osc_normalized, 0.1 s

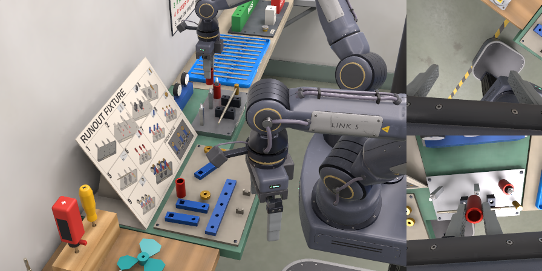R 520 -301 961, 1 0 -100, -2 -100 0, 25. L 210 414 1111, 0 0 -100, 42 -91 0, 110. Base. Camera 102 1078 1775, 25 -76 -59, -96 -28 -4

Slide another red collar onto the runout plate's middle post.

[0.006, -0.011, -0.034, 0.000, 0.000, 0.000, 1.00, 0.000, 0.000, 0.000, 0.000, 0.000, 0.000, -1.00, 0.000, 0.000, 0.000]
